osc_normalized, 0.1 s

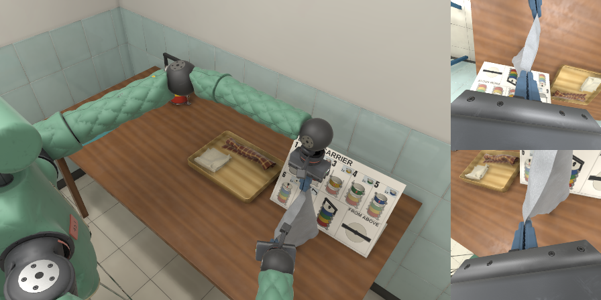R 690 -252 954, 42 63 -66, 82 -57 -1, 2. L 813 -204 1112, 0 1 -100, -37 93 1, 2. Base. Camera 275 -745 1931, 33 66 -68, 89 -45 -1

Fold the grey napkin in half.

[-0.018, -0.013, 0.019, -0.035, 0.023, -0.037, 0.93, 0.003, -0.005, -0.006, 0.000, 0.000, 0.000, 0.93, 0.000, 0.000, 0.000]
